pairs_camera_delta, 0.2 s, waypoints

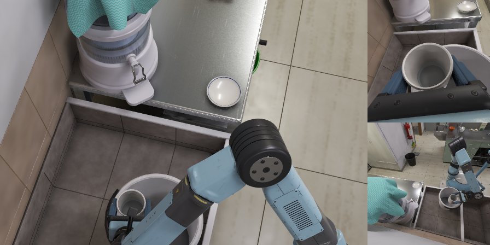R -145 231 1507, 1 -51 86, 100 3 0, 82. Camera 1649, 2 -41 -91

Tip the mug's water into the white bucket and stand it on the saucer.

position x=+1 y=-1 z=-3 rotation rx=+0.3 ry=-4.2 rz=+1.9 grip=-10
